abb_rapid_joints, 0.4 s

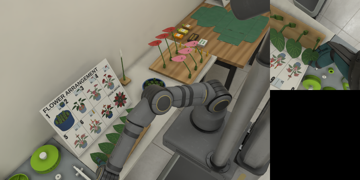R joints -54 62 29 74 -69 69 -57, 347 417 90, 92 -26 -30, -29 5 -95, 18, tips 13 24 105, 18 55 105, 3 54 105. Torso joints 576. Base. Camera -72 602 980, 45 -50 -74, -79 -61 -7
MoveAbsJ [-54.1,62.0,28.8,73.6,-69.1,69.2,-57.1], vmax, fine, tool0;
g_MoveTo 18.3;
Set_thumb [12.6,23.7,104.7];
Set_index [17.7,54.8,105.3];
Set_middle [3.5,54.4,105.4];
Set_torso [576.1];
Set_base [0.0,0.0,0.0];

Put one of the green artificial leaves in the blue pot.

MoveAbsJ [-54.0,62.0,28.8,73.6,-69.1,69.1,-57.1], vmax, fine, tool0;
g_MoveTo 0.0;
Set_thumb [13.6,34.7,103.7];
Set_index [17.7,43.8,104.3];
Set_middle [3.5,43.4,103.4];
Set_base [0.2,0.0,0.0];
